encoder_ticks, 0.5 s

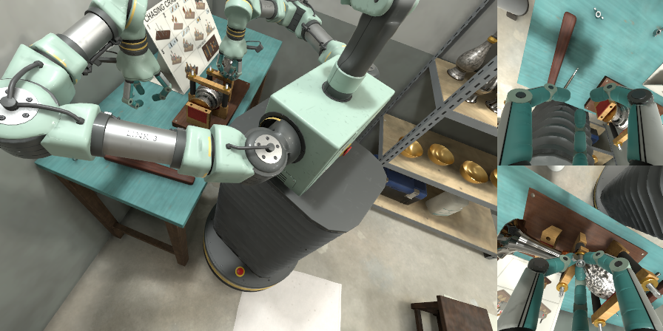R joints 87 29 -75 115 -134 129 108, 429 -101 949, 0 0 -100, -37 93 0, 11, tips 0 -14 145, 13 7 146, -10 6 146. L joints 110 53 -89 119 -114 122 18, 405 249 1028, 0 0 -100, 99 -13 0, 32, tips 0 25 132, 21 -12 133, -21 -12 133. Torso joints 308. Base. Camera -83 478 1522, 27 -50 -83, -71 -68 18
3040,2381,1189,3357,528,3517,3275,11,0,-14,145,13,7,146,-10,6,146,3297,2650,1034,3404,756,3437,2252,32,0,25,132,21,-12,133,-21,-12,133,308,0,0,2048

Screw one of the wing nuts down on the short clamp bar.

2981,2365,1270,3363,412,3648,3877,0,0,-2,140,-4,-1,136,6,-4,135,3299,2651,1036,3405,757,3438,2252,32,0,24,132,21,-12,133,-21,-12,133,307,0,0,2048
